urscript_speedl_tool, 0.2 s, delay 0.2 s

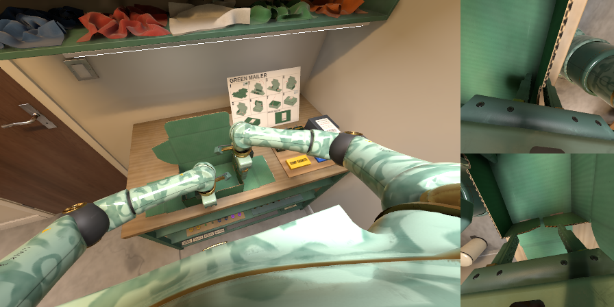R 41 569 343, 0 100 0, -30 0 96, 79. L -84 639 230, 1 100 0, 28 0 -96, 25. Base. Camera 1516, 0 80 60, 100 0 0

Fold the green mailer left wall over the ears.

speedl(in_tool([0.000, 0.000, 0.000, 0.00, 0.00, 0.00]), a=5) # right
rq_move(69) # right
speedl(in_tool([-0.006, 0.001, -0.207, 0.00, 0.00, 0.17]), a=5) # left
rq_move(198) # left
set_base([0.000, 0.000, 0.00])
